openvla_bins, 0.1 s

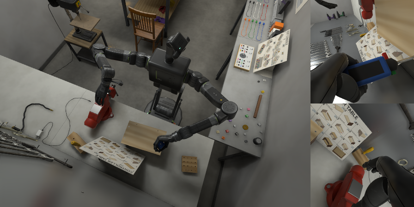R -364 -41 1166, -15 34 93, -41 83 -37, 96, tips 15 -12 123, 21 105 124, 4 106 125, -13 107 121, -28 104 102. L 18 306 1046, -44 89 12, 87 46 -18, 3, tips 12 -35 122, 21 -60 123, 5 -46 122, -13 -54 120, -28 -55 109. Base. Camera 1380, -1 -41 -91

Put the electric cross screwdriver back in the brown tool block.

128 128 128 128 128 128 254 128 128 128 128 128 128 128 128 128 128 128 128 128 128 128 128 128 128 128 128 128 0 128 128 128 128 128 128 128 128 128 128 128 128 128 128 128 128 128 128
